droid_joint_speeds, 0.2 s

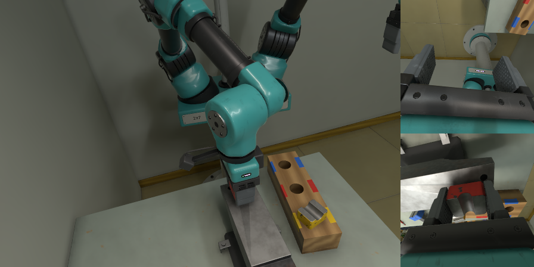R joints -20 50 78 -22 61 113, 720 -73 970, 0 0 -100, -99 -15 0, 50. L joints -9 20 88 -20 76 14, 594 318 1180, 0 0 -100, 0 -100 0, 94. Camera 1102 -119 1420, -80 -4 -60, 6 99 -14

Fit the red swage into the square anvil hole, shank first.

[0.01, 0.02, 0.02, -0.01, -0.04, 0.01, 0.57, 0.00, 0.00, 0.00, 0.00, 0.00, 0.00, 0.00]
